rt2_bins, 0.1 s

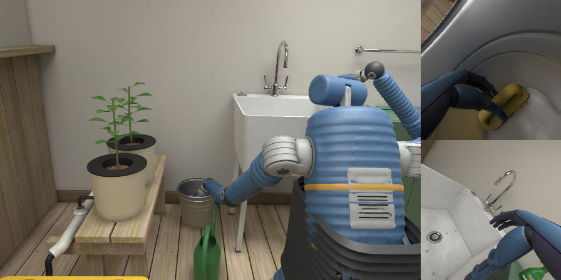R 675 -179 948, 35 19 -92, 80 44 40, 116, tips 15 -27 139, 23 111 142, 6 111 142, -11 112 137. L 918 581 83, 8 4 -100, 17 -99 -2, 38, tips 14 -10 145, 23 -64 142, 5 -63 143, -10 -61 138. Camera -955 563 1244, 94 -4 -33, -3 -100 3

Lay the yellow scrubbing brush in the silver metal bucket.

0 128 128 128 128 128 128 0 128 128 128 128 128 128 128 128 128 128 128 128 128 128 138 128 128 128 117 128 130 128 128 127 129 128 126 129 128 126 128
